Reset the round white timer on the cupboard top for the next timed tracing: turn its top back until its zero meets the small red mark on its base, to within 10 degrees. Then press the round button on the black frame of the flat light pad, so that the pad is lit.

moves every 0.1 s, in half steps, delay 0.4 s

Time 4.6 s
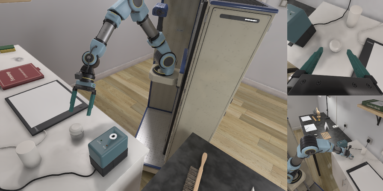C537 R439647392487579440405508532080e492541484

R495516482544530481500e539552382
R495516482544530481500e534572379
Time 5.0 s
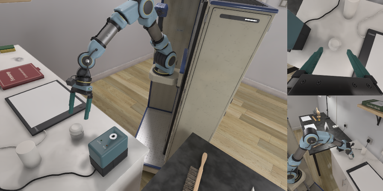C537 R438649389489592463413509549080e503545464

R497512483524516489500e496572437
R497512486514510493500e490556460
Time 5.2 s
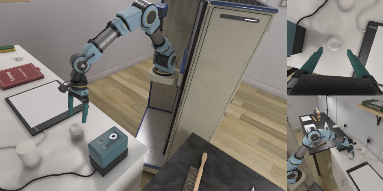C537 R437651387492598480420506559080e506552451

R499506494508506496500e492530483
hold
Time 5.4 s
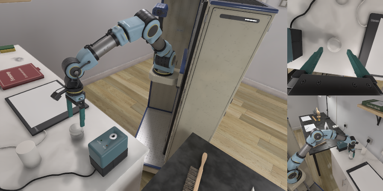C537 R436653385497600492426503567080e507561441

hold
hold
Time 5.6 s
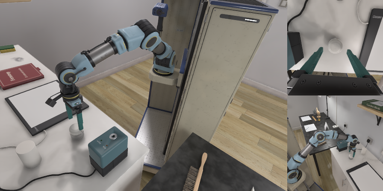C537 R436654383499600499429500570080e506568436

hold
hold
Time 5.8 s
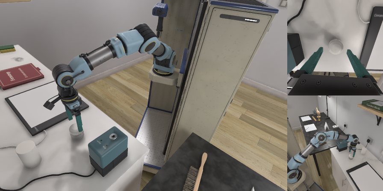C537 R436654382500600500430500571080e506569435

hold
R498498503
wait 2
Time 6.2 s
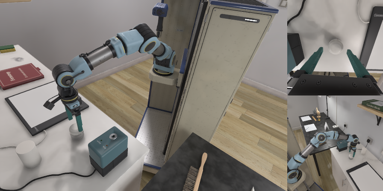C537 R436654382500600500429500571080e506569435

R499500502
hold
R501504503
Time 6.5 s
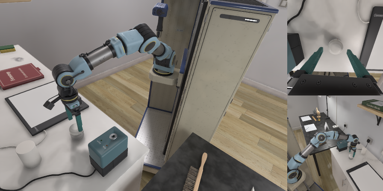C537 R436654383500600500429500571080e506569436

R502514501e509510489
R502526501e513520480
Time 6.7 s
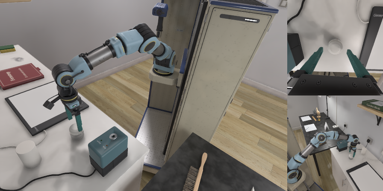C537 R436654383500600500429500571080e505569436

R502530501e513522480
R499524502e510518485
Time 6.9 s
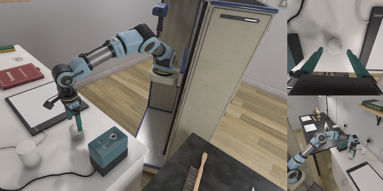C537 R436655383500600500429500571080e505569436

R500518500e505512492
R502510501
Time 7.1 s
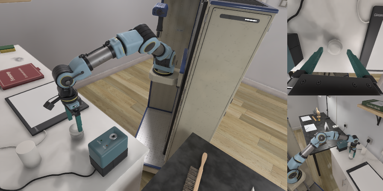C537 R436657383500600500429500571080e507571433

R501504503
hold
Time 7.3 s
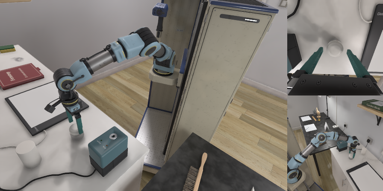C537 R436660383500600500430500571080e508573432

hold
hold
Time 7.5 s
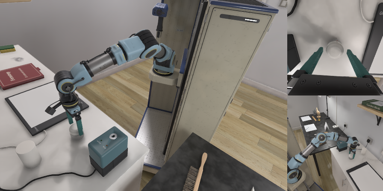C537 R436662383500600500429500571080e508574431

hold
hold
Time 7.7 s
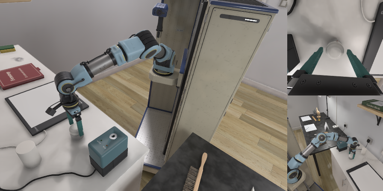C537 R436662383500600500429500571080e508574431

R500498500
R503498499
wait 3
R499498502499500502466
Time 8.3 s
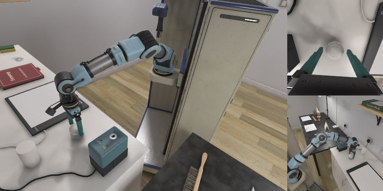C537 R436663383500600500429500571080e508574431

hold
R500496500500500500500
hold
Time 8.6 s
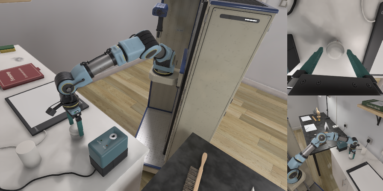C537 R436662383500600500429500571080e508574431

hold
hold
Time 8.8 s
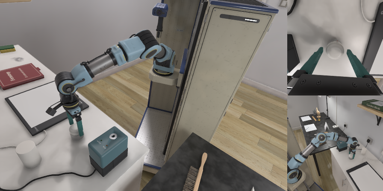C537 R436662383499600500429500571070e508574431

hold
hold
